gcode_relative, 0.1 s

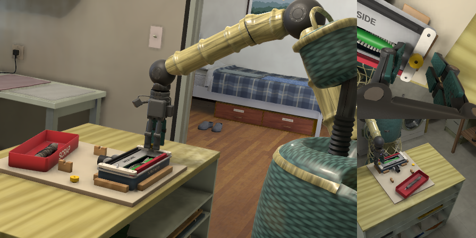R 775 -111 97, 1 0 -100, 58 -81 0, 51. Camera -547 1063 575, 70 -68 -22, -67 -73 11

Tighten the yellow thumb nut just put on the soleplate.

G91 G1 X0.0 Y0.0 Z0.0 A0.0 B0.0 C9.4 S51.4
